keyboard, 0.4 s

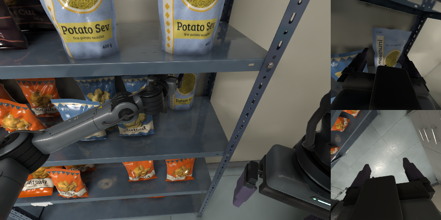R 171 285 82, 0 100 0, 91 0 -42, 94. L 16 308 570, 27 9 96, 96 0 -28, 94. Base. Head 25 41. Camera 574, 0 66 75, 100 0 0

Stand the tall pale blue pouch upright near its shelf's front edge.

L> a5 f1 w15 q1
